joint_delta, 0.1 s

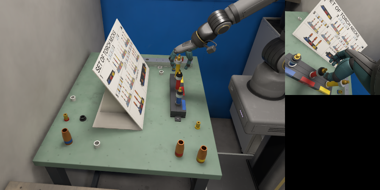R joints -14 -13 -12 137 -32 21 38, 421 -7 161, 2 -3 -100, 98 -19 3, 34, tips 13 16 104, 20 63 105, 5 62 106. Torso joints 568. Base. Camera 514 737 627, 6 -76 -64, -100 -7 0

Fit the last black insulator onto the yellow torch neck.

R494492495494511513486501t500500500i500500501m500500500 B500500500
